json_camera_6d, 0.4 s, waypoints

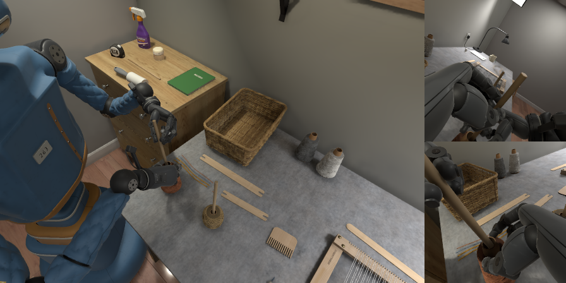R -158 95 842, -13 -3 99, 99 6 13, 20, tips 17 22 123, 26 73 125, 6 44 74, -13 40 66. L -169 -10 765, -8 91 -41, -99 -3 13, 6, tips 17 -34 123, 24 -57 125, 6 -58 125, -13 -40 62. Camera 822, 4 -68 -74
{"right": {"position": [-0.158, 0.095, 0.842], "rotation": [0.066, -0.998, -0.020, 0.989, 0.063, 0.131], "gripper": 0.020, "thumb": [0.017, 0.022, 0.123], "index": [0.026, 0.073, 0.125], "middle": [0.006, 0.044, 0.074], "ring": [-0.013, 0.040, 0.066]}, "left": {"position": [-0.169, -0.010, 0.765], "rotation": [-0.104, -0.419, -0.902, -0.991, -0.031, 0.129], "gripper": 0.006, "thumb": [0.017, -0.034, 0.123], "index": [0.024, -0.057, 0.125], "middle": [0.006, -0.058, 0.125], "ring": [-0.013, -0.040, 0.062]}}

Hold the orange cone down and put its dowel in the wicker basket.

{"right": {"position": [-0.158, 0.095, 0.842], "rotation": [0.066, -0.998, -0.019, 0.989, 0.063, 0.131], "gripper": 0.020, "thumb": [0.017, 0.021, 0.123], "index": [0.026, 0.072, 0.125], "middle": [0.006, 0.044, 0.074], "ring": [-0.013, 0.040, 0.066]}, "left": {"position": [-0.176, -0.086, 0.691], "rotation": [-0.105, -0.421, -0.901, -0.991, -0.031, 0.130], "gripper": 0.000, "thumb": [0.018, -0.038, 0.122], "index": [0.024, -0.054, 0.124], "middle": [0.006, -0.057, 0.124], "ring": [-0.013, -0.040, 0.062]}}
